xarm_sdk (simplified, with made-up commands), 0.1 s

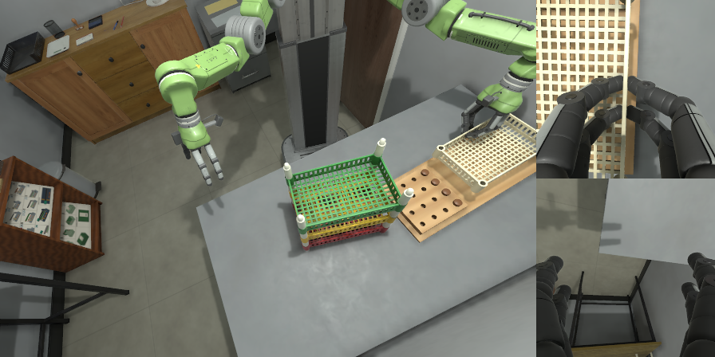R 468 -454 233, 25 -16 -96, 85 51 13, 126, tips 18 -74 147, 18 74 147, -18 74 147, -18 -74 147. L 472 374 106, 16 -30 -94, -94 -34 -5, 0, tips 18 6 146, 18 -7 147, -18 -7 146, -18 6 145. Base. Camera 903 -206 807, -51 -9 -86, 13 97 -18
right.set_servo_cartesian([468.4, -453.7, 232.6, 172.1, 15.2, 119.2])
right.set_gripper_position(850)
right.move_thumb(18.4, -73.8, 146.7)
right.move_index(18.4, 73.7, 146.7)
right.move_middle(-18.4, 73.7, 146.7)
right.move_ring(-18.4, -73.7, 146.7)
left.set_servo_cartesian([471.6, 374.4, 106.0, -177.1, -19.6, -71.3])
left.set_gripper_position(0)
left.move_thumb(18.4, 5.7, 145.9)
left.move_index(18.4, -6.9, 146.7)
left.move_middle(-18.4, -6.8, 145.7)
left.move_ring(-18.4, 6.1, 145.5)
base.move(0.0, 0.0, 0.0)

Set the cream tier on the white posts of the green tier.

right.set_servo_cartesian([468.5, -453.8, 232.4, 172.1, 15.2, 119.2])
right.move_index(18.4, 73.6, 146.7)
right.move_middle(-18.4, 73.6, 146.7)
left.set_servo_cartesian([484.1, 346.4, 156.2, -177.1, -19.6, -72.3])
left.move_thumb(18.4, -25.8, 124.2)
left.move_index(18.4, 38.0, 109.9)
left.move_middle(-18.4, 34.8, 112.4)
left.move_ring(-18.4, -34.8, 112.7)
base.move(0.0, -0.1, 0.0)
